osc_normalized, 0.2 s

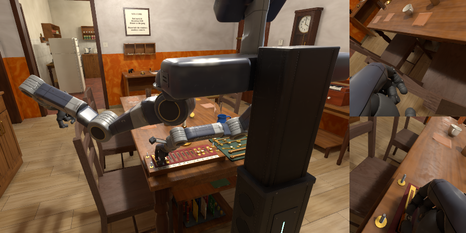R 384 210 796, 3 26 -97, 100 2 4, 2, tips 17 34 107, 19 56 109, 7 45 63, -10 43 56, -22 42 51. L 491 588 1013, 0 -1 -100, -88 47 0, 13, tips 17 -27 107, 17 -67 108, 6 -43 74, -10 -40 66, -21 -39 60. Base. Camera -449 394 1375, 88 -30 -36, -32 -95 -1

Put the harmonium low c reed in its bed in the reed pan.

[0.001, -0.006, -0.012, -0.020, -0.046, 0.001, 1.00, 0.000, 0.000, 0.000, 0.000, 0.000, 0.000, 0.000, 0.000, 0.000, 0.000, 0.000, 0.000, 0.000, 0.000, 0.000, 0.000, 0.000, 0.000, 0.000, 0.000, 0.000, 0.72, 0.000, 0.000, 0.000, 0.000, 0.000, 0.000, 0.000, 0.000, 0.000, 0.000, 0.000, 0.000, 0.000, 0.000, 0.000, 0.000, 0.000, 0.000]
